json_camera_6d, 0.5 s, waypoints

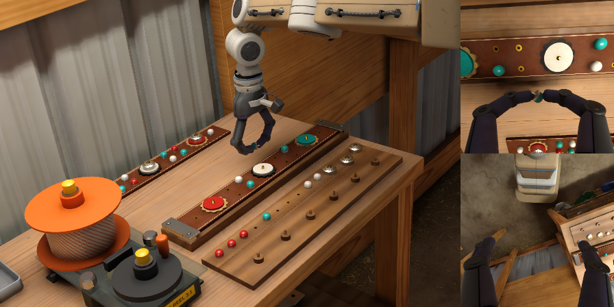R 510 -265 1189, 12 86 49, -92 28 -28, 126, tips 0 -74 146, 0 74 147. L 55 -8 1360, 11 87 48, -68 42 -60, 13, tips 0 16 130, 0 -14 130. Base. Camera 717, -11 -86 -49
{"right": {"position": [0.510, -0.265, 1.189], "rotation": [0.375, 0.419, -0.827, -0.920, 0.280, -0.275], "gripper": 0.126, "thumb": [0.000, -0.074, 0.146], "index": [0.000, 0.074, 0.147]}, "left": {"position": [0.055, -0.008, 1.360], "rotation": [0.726, 0.265, -0.635, -0.680, 0.420, -0.601], "gripper": 0.013, "thumb": [0.000, 0.016, 0.130], "index": [0.000, -0.014, 0.130]}, "base": [0.000, 0.000, 0.000]}

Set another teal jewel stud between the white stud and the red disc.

{"right": {"position": [0.510, -0.265, 1.189], "rotation": [0.375, 0.419, -0.827, -0.920, 0.279, -0.275], "gripper": 0.126, "thumb": [0.000, -0.074, 0.146], "index": [0.000, 0.074, 0.147]}, "left": {"position": [0.104, 0.059, 1.219], "rotation": [0.727, 0.259, -0.636, -0.677, 0.427, -0.600], "gripper": 0.000, "thumb": [0.000, 0.014, 0.129], "index": [0.000, -0.011, 0.129]}, "base": [0.000, 0.000, 0.000]}
